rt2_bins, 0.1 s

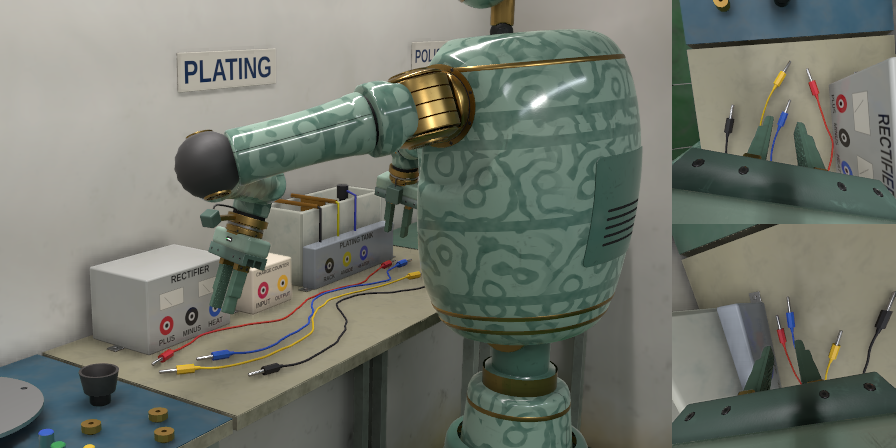R 491 -331 94, 20 -10 -97, -97 -12 -19, 30. L 389 320 98, 8 34 -94, 97 -26 -1, 30. Base. Camera -688 1380 578, 60 -76 -22, -78 -62 1

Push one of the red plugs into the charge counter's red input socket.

0 129 128 124 127 126 136 185 128 128 122 129 128 118 185 128 128 128
